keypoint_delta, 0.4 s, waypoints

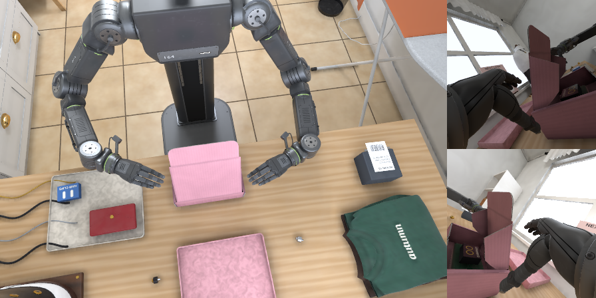R -199 869 247, 72 67 -17, 59 -73 -35, 81, tips 13 -22 97, 17 99 99, 3 98 100, -11 100 97, -23 93 82. L 133 909 266, -69 63 -34, 50 76 41, 81, tips 12 11 103, 18 -88 105, 3 -89 105, -10 -89 102, -23 -87 86. Base. Camera 1035, 2 93 37, 100 -2 0

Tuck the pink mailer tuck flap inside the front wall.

R523461501421521467465559493t499500500i500502499m500503499r500502498l499503497 L489489471576523489522560518t500501499i500500500m500500500r500499500l500500500 B500500500
